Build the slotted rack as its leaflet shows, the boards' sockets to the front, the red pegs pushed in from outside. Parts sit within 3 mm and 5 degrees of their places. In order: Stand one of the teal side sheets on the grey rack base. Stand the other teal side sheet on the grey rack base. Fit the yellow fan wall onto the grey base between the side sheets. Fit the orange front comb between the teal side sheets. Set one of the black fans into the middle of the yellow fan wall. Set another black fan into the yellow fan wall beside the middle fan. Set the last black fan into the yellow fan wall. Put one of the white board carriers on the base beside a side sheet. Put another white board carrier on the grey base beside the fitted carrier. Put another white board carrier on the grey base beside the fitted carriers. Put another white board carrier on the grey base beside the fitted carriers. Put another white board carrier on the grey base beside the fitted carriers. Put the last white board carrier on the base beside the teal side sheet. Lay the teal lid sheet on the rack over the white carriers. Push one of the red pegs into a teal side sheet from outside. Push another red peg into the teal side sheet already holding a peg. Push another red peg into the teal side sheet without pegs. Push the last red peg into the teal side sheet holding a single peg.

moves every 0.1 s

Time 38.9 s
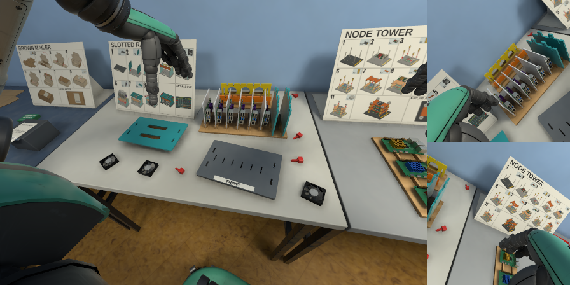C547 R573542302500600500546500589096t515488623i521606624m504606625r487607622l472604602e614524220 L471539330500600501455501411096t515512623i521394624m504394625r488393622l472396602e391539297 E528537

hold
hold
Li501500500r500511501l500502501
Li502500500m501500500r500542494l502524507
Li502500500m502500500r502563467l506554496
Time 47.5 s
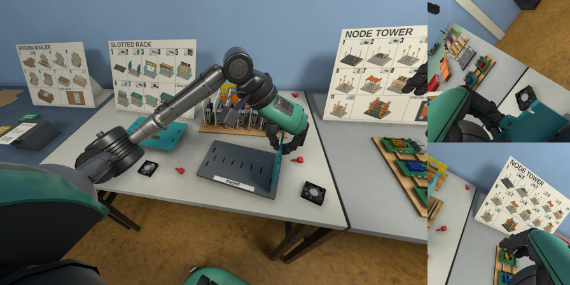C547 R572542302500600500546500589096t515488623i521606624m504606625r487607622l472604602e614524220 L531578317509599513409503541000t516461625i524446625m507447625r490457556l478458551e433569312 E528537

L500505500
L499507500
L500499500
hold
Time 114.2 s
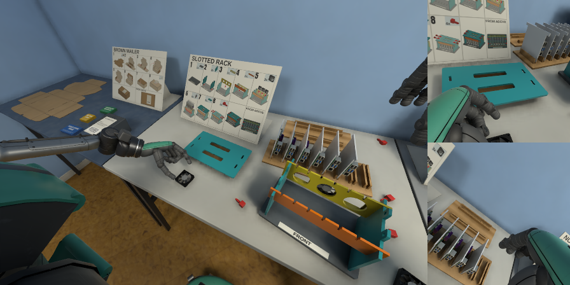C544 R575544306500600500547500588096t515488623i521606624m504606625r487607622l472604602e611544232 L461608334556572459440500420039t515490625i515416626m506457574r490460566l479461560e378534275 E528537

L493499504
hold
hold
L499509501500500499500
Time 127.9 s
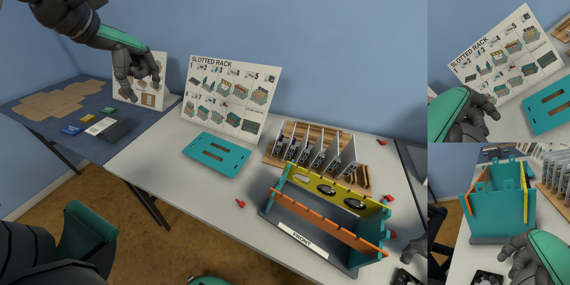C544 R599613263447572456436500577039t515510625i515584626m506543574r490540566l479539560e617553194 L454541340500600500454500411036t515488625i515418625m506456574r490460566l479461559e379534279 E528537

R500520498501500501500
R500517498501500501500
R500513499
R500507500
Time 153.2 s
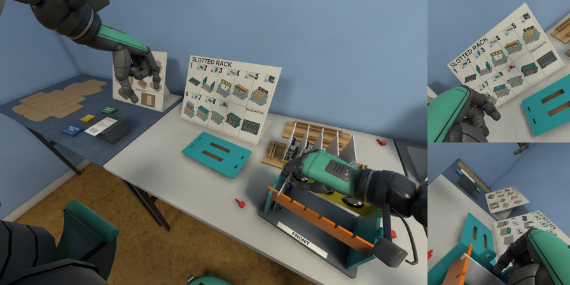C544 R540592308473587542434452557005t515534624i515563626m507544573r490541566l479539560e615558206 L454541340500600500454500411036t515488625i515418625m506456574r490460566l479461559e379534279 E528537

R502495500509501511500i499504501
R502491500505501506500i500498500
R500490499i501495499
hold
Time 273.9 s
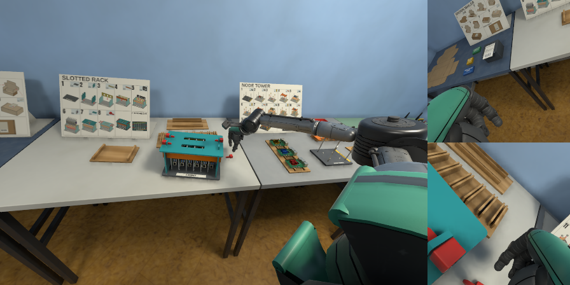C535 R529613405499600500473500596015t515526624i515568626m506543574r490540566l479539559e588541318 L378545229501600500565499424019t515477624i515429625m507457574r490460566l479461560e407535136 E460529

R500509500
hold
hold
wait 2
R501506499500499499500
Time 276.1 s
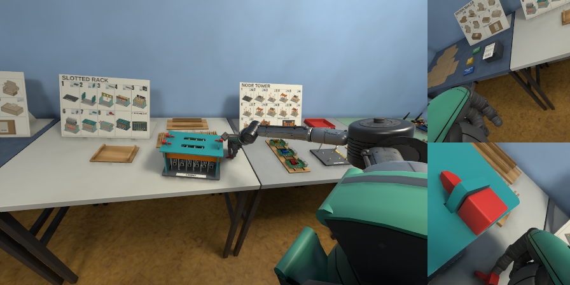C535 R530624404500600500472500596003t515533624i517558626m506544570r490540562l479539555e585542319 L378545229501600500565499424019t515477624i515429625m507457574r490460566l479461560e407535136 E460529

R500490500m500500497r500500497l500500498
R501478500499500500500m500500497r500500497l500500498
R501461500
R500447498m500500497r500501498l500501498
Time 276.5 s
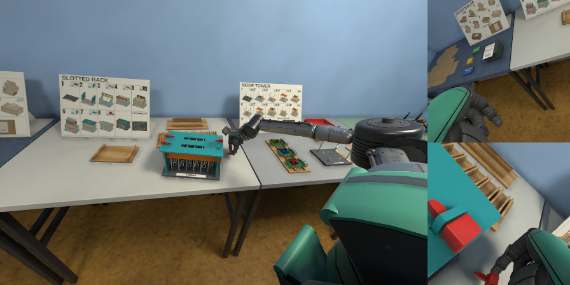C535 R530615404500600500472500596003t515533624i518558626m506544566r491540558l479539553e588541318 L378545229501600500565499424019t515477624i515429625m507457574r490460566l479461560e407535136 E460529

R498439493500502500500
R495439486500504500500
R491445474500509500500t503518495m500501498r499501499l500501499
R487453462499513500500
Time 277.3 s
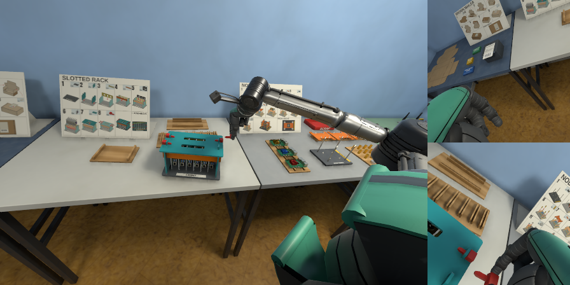C535 R522582381500600501499499600003t516533624i518558626m506545563r490543556l478542551e595539311 L378545229501600500565499424019t515477624i515429625m507457574r490460566l479461560e407535136 E460529

R495523487499504500500
R498518495
R500510499
hold
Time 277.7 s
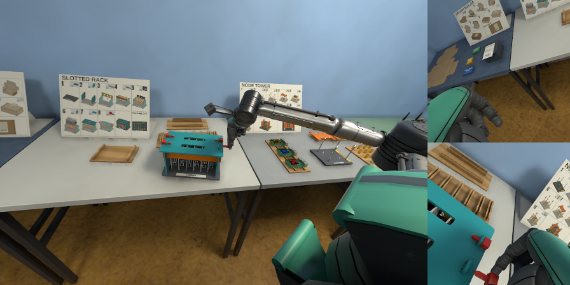C535 R521589377500600500502500600003t516533624i518558626m506545563r490543556l478542551e595540311 L378545229501600500565499424019t515477624i515429625m507457574r490460566l479461560e407535136 E460529

hold
hold
hold
R498502501500502500500
R497504501500503499500
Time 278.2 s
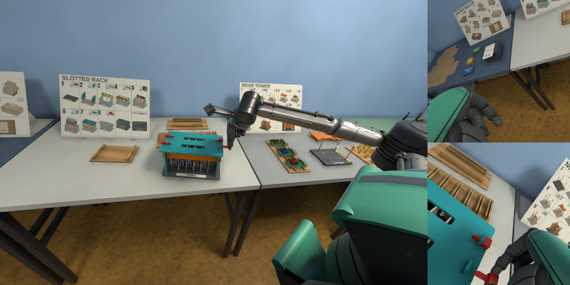C535 R520590377500600500504500600003t516533624i518558626m506545563r490543556l478542551e595540311 L378545229501600500565499424019t515477624i515429625m507457574r490460566l479461560e407535136 E460529

R497505501500503499500
R497504502500503499500
R497503502
R497502501500501500500t504518494i501483494
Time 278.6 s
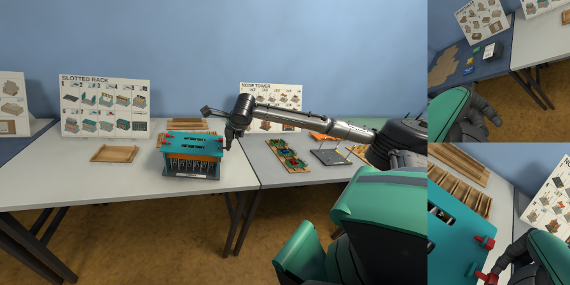C535 R519592378501600500507500600003t516533624i517558626m506545563r490543556l478542551e593540313 L378545229501600500565499424019t515477624i515429625m507457574r490460566l479461560e407535136 E460529

R497500500
R495499500
R494499500
R494500500
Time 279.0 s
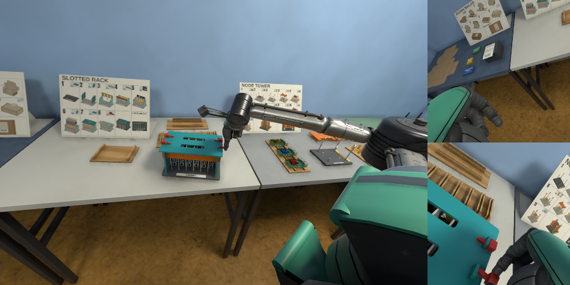C535 R517592378501600500507500600003t517533624i516559626m506545562r490543556l478542551e592539314 L378545229501600500565499424019t515477624i515429625m507457574r490460566l479461560e407535136 E460529

R494500500
R492500499500500500500
R500500500
hold
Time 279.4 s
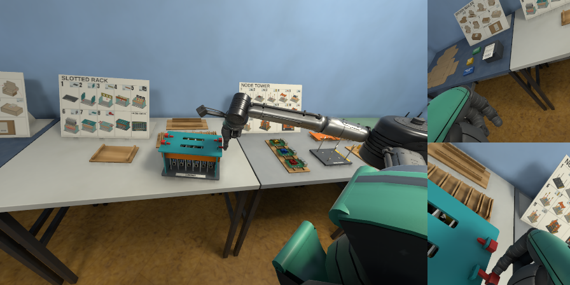C535 R517592378501600500508500600003t517533624i516559626m506545562r490543556l478542551e591539315 L378545229501600500565499424019t515477624i515429625m507457574r490460566l479461560e407535136 E460529

hold
R499500499
hold
hold
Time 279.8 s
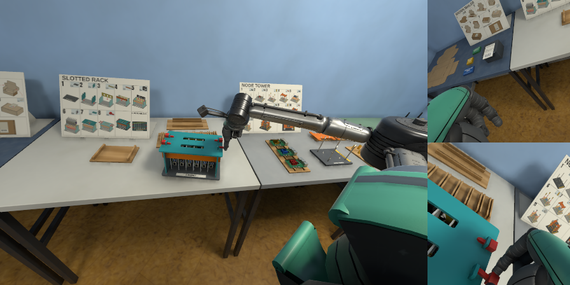C535 R517592378501600500508500600003t517533624i516559626m506545562r490543556l478542551e591539315 L378545229501600500565499424019t515477624i515429625m507457574r490460566l479461560e407535136 E460529

R499500499500498500500
R500500499500496500500t501517494i503481493
R500499499500494500500
R501499499500494500500
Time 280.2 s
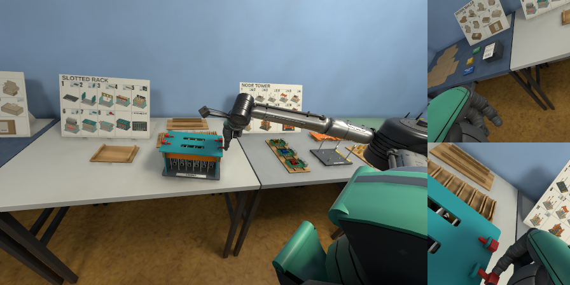C535 R518591378501600500502500600003t517533624i516559626m506545562r490543556l478542551e592540314 L378545229501600500565499424019t515477624i515429625m507457574r490460566l479461560e407535136 E460529

R501499498501494500500
R501499499501494501500
R502499499500495501500
R502499500500496500500
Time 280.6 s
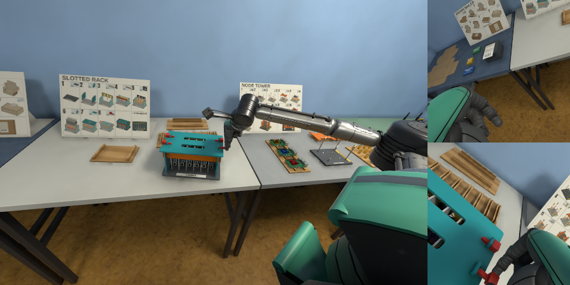C535 R518591377501600501494499600003t517533624i516559626m506545562r490543556l478542551e594540312 L378545229501600500565499424019t515477624i515429625m507457574r490460566l479461560e407535136 E460529

hold
R500500500
hold
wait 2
R502500500501500500500
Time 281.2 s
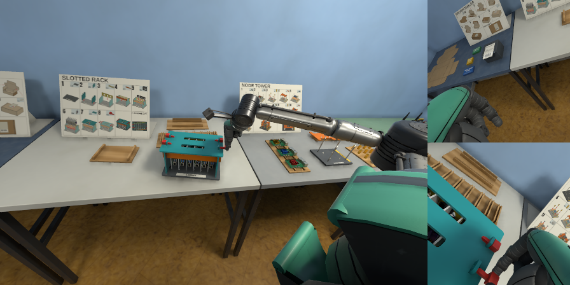C535 R518591377501600501493499600003t517533624i516559626m506545562r490543556l478542551e595540311 L378545229501600500565499424019t515477624i515429625m507457574r490460566l479461560e407535136 E460529

R502501500t500517494
R500501500501500500500
R496500500
R494500500
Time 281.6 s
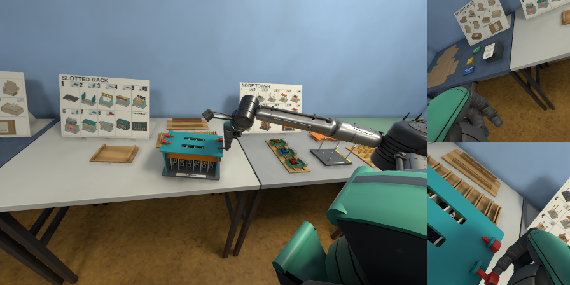C535 R518592378501600502493498600003t516534624i516559626m506545562r490543556l478542551e595540311 L378545229501600500565499424019t515477624i515429625m507457574r490460566l479461560e407535136 E460529

R494500500
R494500500
R494499500
R493500500
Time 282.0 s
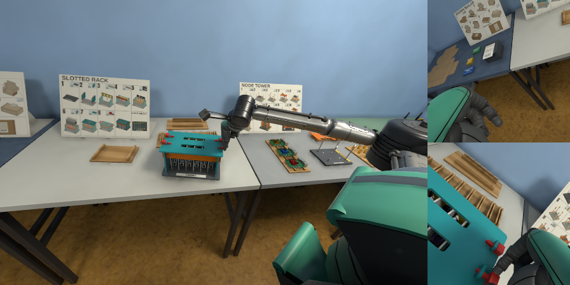C535 R515592378501600502493498600003t516534624i515559626m506545562r490543556l478542551e593540313 L378545229501600500565499424019t515477624i515429625m507457574r490460566l479461560e407535136 E460529

R493500500
R494500500
R496500500
hold
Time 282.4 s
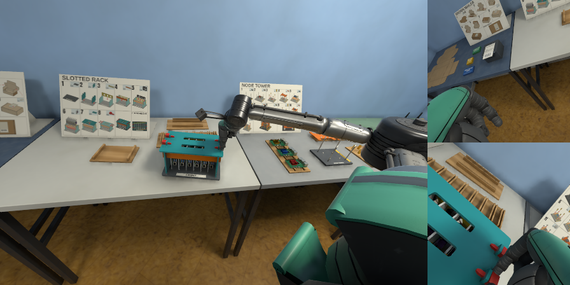C535 R513592378501600502493498600003t516534624i516559626m506545562r490543556l478542551e592540314 L378545229501600500565499424019t515477624i515429625m507457574r490460566l479461560e407535136 E460529

hold
Rt500516494i504480492
Rt500513496i503484494
Rt500505499i501494498
Rt500499500i499500500
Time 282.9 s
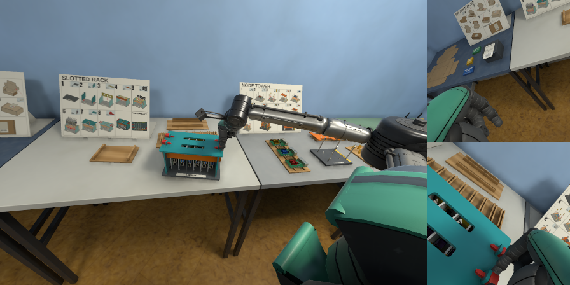C535 R513592378501600502493498600004t516533624i516559626m506545562r490543556l478542551e592540314 L378545229501600500565499424019t515477624i515429625m507457574r490460566l479461560e407535136 E460529

Rt500499500i499501500
Rt500499500i499502500
Rt500498500i499502500
Rt500495500i499506500m500500501r500499501l500500501
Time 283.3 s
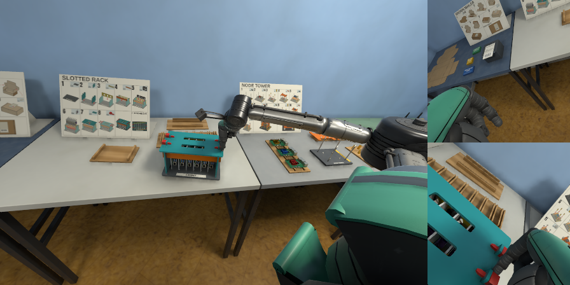C535 R513592378501600502493498600007t516531624i515562626m506545563r490543556l478542551e592540314 L378545229501600500565499424019t515477624i515429625m507457574r490460566l479461560e407535136 E460529

Rt500494500i500506499m500499505r500498504l501498503
Rt500497500i500504499m500499504r500499503l501497504
Rt499500500i500501499m500499507r500498506l500499503
Rt500501500m500500504r500500504l500500502
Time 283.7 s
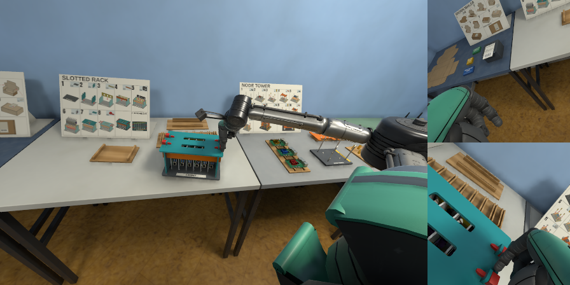C535 R513592378501600502493498600014t515526625i515567625m507543568r490541560l478540555e592540314 L378545229501600500565499424019t515477624i515429625m507457574r490460566l479461560e407535136 E460529

Rm500501504r500500504l500500502
Rm500500502r500500502
Rm500499503r500500502l500500502
Rm500500502r500500502
R500498500m500500502l501500502
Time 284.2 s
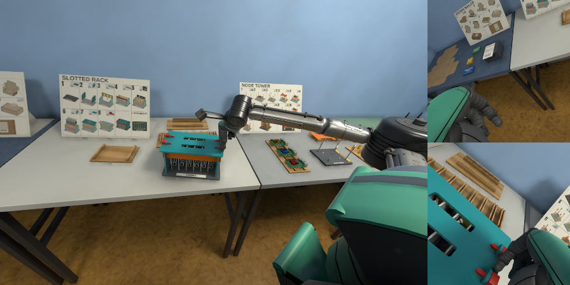C535 R513592378501600502493498600013t515527624i515567625m507543573r490541565l478540558e592540314 L378545229501600500565499424019t515477624i515429625m507457574r490460566l479461560e407535136 E460529

R500489499r500499501
R500477497t500497500i500502500
R500463487t500492500i500508500l500499501
R500454474t500488500i500512500
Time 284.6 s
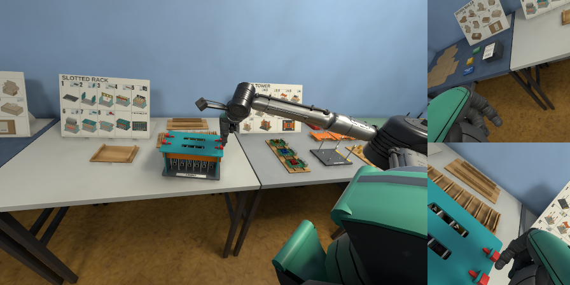C535 R513581374501600503493498600021t515522625i515572625m507543574r490540566l479539559e592539314 L378545229501600500565499424019t515477624i515429625m507457574r490460566l479461560e407535136 E460529

R499458459
R498468449
R498479450
R499486457
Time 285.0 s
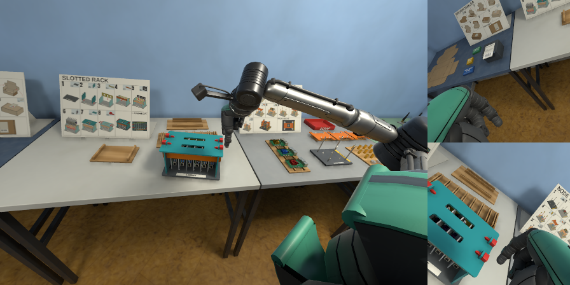C535 R513569356501600503493497600031t515515625i515579625m507543574r490540566l479539560e596538311 L378545229501600500565499424019t515477624i515429625m507457574r490460566l479461560e407535136 E460529

R499492468
R499495478
R499496489
hold
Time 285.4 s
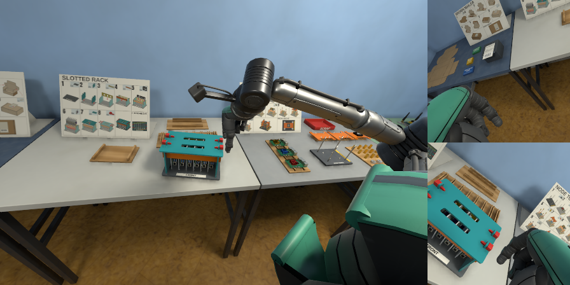C535 R512567348501600503493497600031t515515625i515579625m507543574r490540566l479539560e596538310 L378545229501600500565499424019t515477624i515429625m507457574r490460566l479461560e407535136 E460529

hold
hold
hold
hold
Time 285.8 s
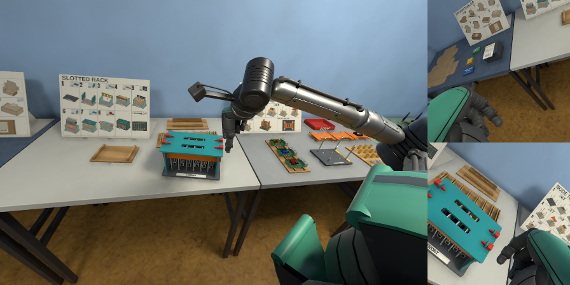C535 R512567348501600502493498600031t515515625i515579625m507543574r490540566l479539560e596538310 L378545229501600500565499424019t515477624i515429625m507457574r490460566l479461560e407535136 E460529

hold
hold
hold
hold
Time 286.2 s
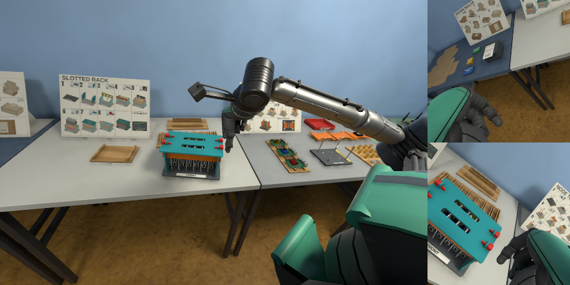C535 R512567348501600502493498600031t515515625i515579625m507543574r490540566l479539560e596538310 L378545229501600500565499424019t515477624i515429625m507457574r490460566l479461560e407535136 E460529

done
